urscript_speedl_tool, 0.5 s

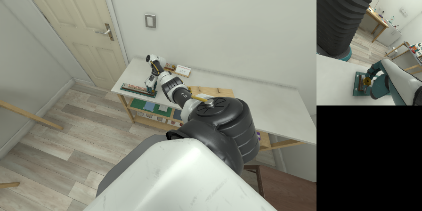R -44 664 541, 0 100 0, -64 0 -77, 21, tips 14 27 124, 23 62 125, 6 62 125, -10 43 56, -22 42 51. Base. Head -43 58. Camera 708, 0 85 52, 100 0 0

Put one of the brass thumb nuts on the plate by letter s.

speedl(in_tool([-0.002, -0.002, 0.001, -0.01, -0.01, 0.76]), a=5)
rq_move(241)
set_thumb([0.000, 0.000, 0.000])
set_index([0.000, 0.000, 0.000])
set_middle([0.000, 0.000, 0.000])
set_ring([0.000, 0.000, 0.000])
set_little([0.000, 0.000, 0.000])
set_base([0.000, 0.000, 0.000])
set_head([0.00, 0.00])
